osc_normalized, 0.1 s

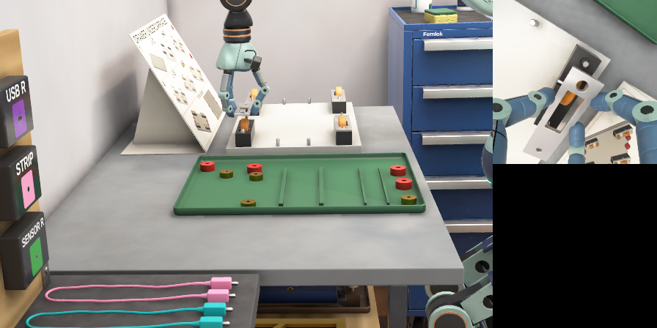R 575 118 850, 1 0 -100, 99 12 1, 38, tips 0 -31 147, 20 15 145, -20 15 145. Base. Camera 208 1843 1238, 19 -94 -28, -98 -19 -4

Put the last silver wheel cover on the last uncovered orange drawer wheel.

[-0.003, 0.011, -0.007, -0.007, 0.006, 0.000, 0.67, 0.000, 0.000, 0.000, 0.000, 0.000, 0.000, 0.000, 0.000, 0.000, 0.000, 0.000, 0.000]
